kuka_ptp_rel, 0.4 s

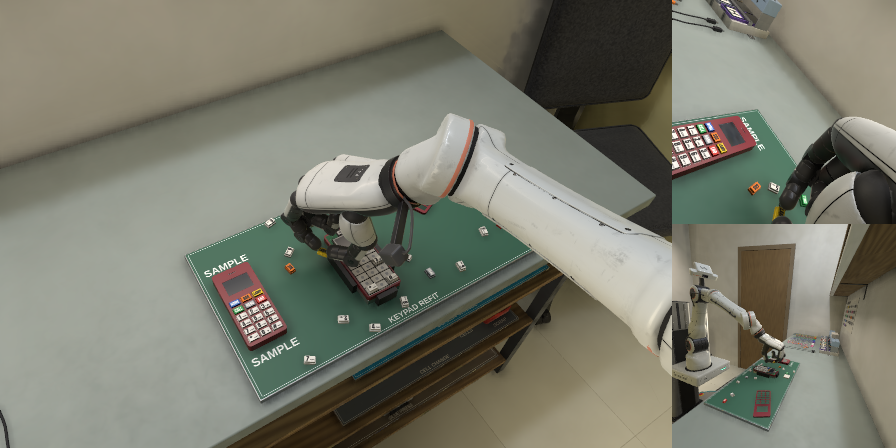R joints 8 8 103 25 48 -74, 660 21 55, 6 3 -100, 86 50 7, 0, tips 24 50 155, 26 81 157, 10 62 95, -14 59 85, -31 57 77. Torso joints 331. Base. Camera 262 267 688, 53 -35 -77, -50 -86 5

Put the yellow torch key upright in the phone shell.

PTP_REL {A1 6.98, A2 10.59, A3 -14.06, A4 -5.38, A5 29.47, A6 -36.07}
